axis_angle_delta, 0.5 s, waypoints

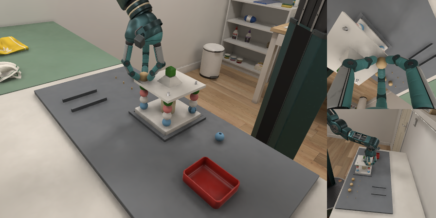R 476 253 154, 0 -1 -100, 85 -52 1, 24, tips 0 -21 152, 17 10 152, -18 10 152. Base. Camera 426 834 429, -1 -83 -56, -100 -2 5

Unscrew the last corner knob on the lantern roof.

position: 0.0 -0.2 -0.1; rotation: 0.00 0.00 -1.00 58.4; gripper: 3.3; thumb: 0.0 -0.5 0.0; index: 0.5 0.3 0.0; middle: -0.4 0.2 0.0
base: 0.0 0.0 0.0
